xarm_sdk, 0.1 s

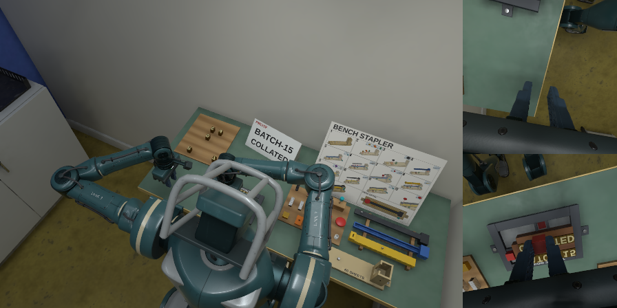R 328 121 113, 0 -1 -100, 4 100 -1, 19. L 279 330 152, 1 -1 -100, -100 5 -1, 25. Base. Camera -215 -130 1203, 54 23 -81, 40 -91 1
right.set_servo_cartesian([328.0, 121.2, 113.4, -179.6, 0.1, 177.7])
right.set_gripper_position(146)
left.set_servo_cartesian([279.3, 330.4, 151.7, -179.6, -0.5, -92.8])
left.set_gripper_position(192)
base.move(0.0, 0.0, 0.0)

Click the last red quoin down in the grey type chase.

right.set_servo_cartesian([329.3, 120.7, 73.4, -179.5, 0.1, 177.7])
right.set_gripper_position(0)
left.set_servo_cartesian([279.3, 330.5, 151.6, -179.6, -0.6, -92.7])
base.move(0.0, 0.1, 0.0)
